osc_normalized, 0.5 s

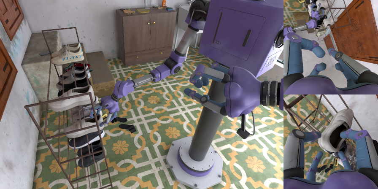R 699 -389 714, 60 -16 -78, -26 -97 0, 92, tips 0 -55 179, 55 0 179, 0 56 179, -56 0 178. L 571 154 1241, 32 -87 -38, 81 46 -37, 14, tips 0 0 179, 34 0 132, 0 -34 132, -34 0 132. Camera 930 397 1562, -45 -62 -64, -81 58 1

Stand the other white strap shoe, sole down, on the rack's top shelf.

[0.044, -0.011, -0.053, 0.000, 0.000, 0.000, 0.23, 0.000, 0.036, 0.000, -0.040, 0.000, 0.000, 0.000, -0.040, 0.000, 0.032, 0.000, 0.000, -0.001, 0.000, 0.000, 0.000, 0.000, 0.000, 0.85, 0.000, 0.000, 0.000, 0.000, 0.000, 0.000, 0.000, 0.000, 0.000, 0.000, 0.000, 0.000]
